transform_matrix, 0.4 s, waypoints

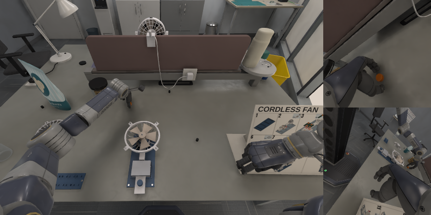R 270 -303 133, 0 0 -100, 0 100 0, 34, tips 15 22 125, 24 71 125, 6 71 125, -10 40 66, -21 39 60. L 695 193 19, 0 0 -100, -98 -18 0, 46, tips 15 -16 124, 24 -77 125, 6 -77 125, -10 -40 66, -21 -39 60. Base. Head 0 48. Camera 112 -1 622, 67 0 -74, 0 -100 0
right matrix: -1.000 -0.003 0.003 0.270 -0.003 1.000 0.001 -0.303 -0.003 0.001 -1.000 0.133; gripper: 0.034; thumb: 0.015 0.022 0.125; index: 0.024 0.071 0.125; middle: 0.006 0.071 0.125; ring: -0.010 0.040 0.066; little: -0.021 0.039 0.060
left matrix: 0.180 -0.984 -0.004 0.695 -0.984 -0.180 -0.003 0.193 0.002 0.004 -1.000 0.019; gripper: 0.046; thumb: 0.015 -0.016 0.124; index: 0.024 -0.077 0.125; middle: 0.006 -0.077 0.125; ring: -0.010 -0.040 0.066; little: -0.021 -0.039 0.060
base: 0.000 0.000 0.000
head: -0.001 0.836

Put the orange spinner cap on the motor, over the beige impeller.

right matrix: -1.000 -0.003 0.002 0.270 -0.003 1.000 0.001 -0.303 -0.002 0.001 -1.000 0.133; thumb: 0.015 0.023 0.124; little: -0.021 0.039 0.059
left matrix: 0.181 -0.984 -0.003 0.695 -0.984 -0.181 -0.003 0.194 0.003 0.004 -1.000 0.016; gripper: 0.037; thumb: 0.015 -0.025 0.124; index: 0.024 -0.069 0.125; middle: 0.006 -0.069 0.125
head: -0.003 0.836
